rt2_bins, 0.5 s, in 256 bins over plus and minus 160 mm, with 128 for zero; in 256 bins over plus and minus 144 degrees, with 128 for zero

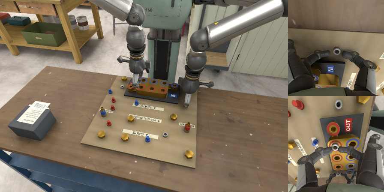R 417 -42 81, -2 0 -100, -100 3 2, 13, tips 0 -18 129, 23 92 138, 0 13 130, -23 92 137. L 426 195 19, -2 0 -100, 100 -2 -2, 27, tips 0 24 129, 23 -102 129, 0 -21 131, -23 -102 129. Base. Camera 1013 140 618, -68 -18 -71, -24 97 -2

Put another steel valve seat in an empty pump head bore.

0 129 137 118 128 128 128 255 128 128 128 128 128 128 128 128 128 128 128 128 128 128 128 128 128 128 200 128 128 128 128 128 128 128 128 128 128 128 128 128 128 128
